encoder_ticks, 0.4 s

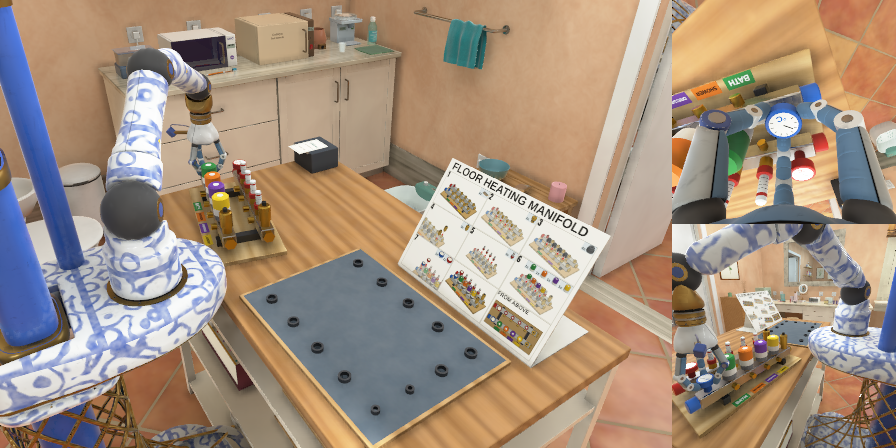R joints -62 51 -9 69 9 61 21, 373 491 104, -1 2 -100, 86 51 0, 35, tips 0 -26 146, 22 12 145, -23 13 145. Torso joints 593. Base. Camera -97 -944 801, 47 71 -52, 84 -54 1
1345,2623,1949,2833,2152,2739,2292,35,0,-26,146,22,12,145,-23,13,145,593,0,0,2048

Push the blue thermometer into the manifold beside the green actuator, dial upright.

1346,2627,1950,2831,2152,2740,2292,20,0,-7,138,1,0,134,-1,0,134,591,0,0,2048
